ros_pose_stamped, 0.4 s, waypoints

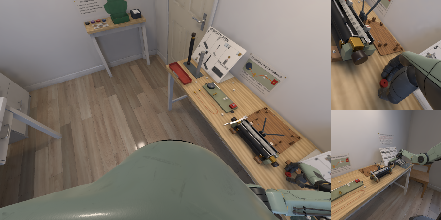R 277 -660 19, 0 0 -100, 91 -41 0, 32, tips 19 31 148, 31 82 150, 8 82 150, -13 48 80. Base. Camera 99 10 801, 54 8 -84, 15 -99 0
pose: {position: {x: 0.2769, y: -0.6599, z: 0.0189}, orientation: {x: 0.839, y: 0.544, z: 0.000, w: 0.001}}
gripper: {position: 0.0324}
thumb: {thumb_x: 0.0189, thumb_y: 0.0305, thumb_z: 0.1485}
index: {index_x: 0.0309, index_y: 0.0821, index_z: 0.1498}
middle: {middle_x: 0.0079, middle_y: 0.0819, middle_z: 0.1500}
ring: {ring_x: -0.0135, ring_y: 0.0482, ring_z: 0.0797}
base: {forward: 0.0000, left: 0.0000, turn_left: 0.000}

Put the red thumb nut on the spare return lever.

pose: {position: {x: 0.2770, y: -0.6599, z: 0.0184}, orientation: {x: 0.842, y: 0.539, z: 0.000, w: 0.001}}
gripper: {position: 0.0199}
thumb: {thumb_x: 0.0191, thumb_y: 0.0375, thumb_z: 0.1486}
index: {index_x: 0.0309, index_y: 0.0749, index_z: 0.1498}
middle: {middle_x: 0.0079, middle_y: 0.0739, middle_z: 0.1500}
